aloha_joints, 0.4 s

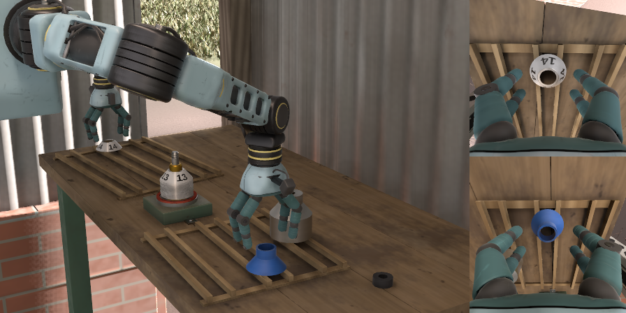R joints 92 81 -118 111 -99 66 32, 389 -384 84, 0 0 -100, -100 1 0, 75, tips 19 -46 131, 19 46 131, -19 46 131, -19 -46 131. L joints 85 87 -113 93 -92 62 14, 383 505 63, 0 0 -100, 99 13 0, 76, tips 19 46 132, 19 -46 131, -19 -45 131, -19 46 132. Torso joints 805. Base. Camera -207 -1428 599, 44 85 -29, 89 -46 -2
[1.477, 1.510, -1.970, 1.617, -1.599, 1.075, 0.245, 0.68, 0.019, 0.046, 0.132, 0.019, -0.046, 0.131, -0.019, -0.045, 0.131, -0.019, 0.046, 0.132, 1.608, 1.418, -2.054, 1.929, -1.731, 1.153, 0.556, 0.67, 0.019, -0.046, 0.131, 0.019, 0.046, 0.131, -0.019, 0.046, 0.131, -0.019, -0.046, 0.131, 0.805, 0.000, 0.000, 0.000]

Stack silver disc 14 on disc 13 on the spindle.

[1.375, 1.414, -2.012, 1.509, -1.561, 0.930, 0.228, 0.68, 0.019, 0.046, 0.132, 0.019, -0.046, 0.131, -0.019, -0.046, 0.131, -0.019, 0.046, 0.132, 1.608, 1.419, -2.054, 1.930, -1.732, 1.153, 0.556, 0.68, 0.019, -0.046, 0.131, 0.019, 0.045, 0.131, -0.019, 0.045, 0.131, -0.019, -0.045, 0.131, 0.805, 0.000, 0.000, 0.000]
